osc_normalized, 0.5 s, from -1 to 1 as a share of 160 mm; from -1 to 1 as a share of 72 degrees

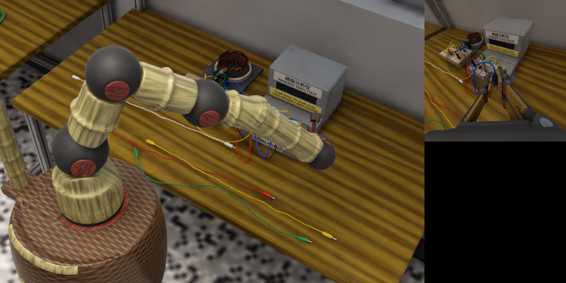R 673 -271 189, 67 50 -54, 55 -83 -9, 10. Base. Camera -552 -735 1511, 57 37 -73, 55 -84 1

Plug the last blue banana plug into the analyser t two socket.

[0.317, 0.402, -0.230, 0.100, -0.293, -0.159, 1.00, 0.000, 0.000, 0.000]
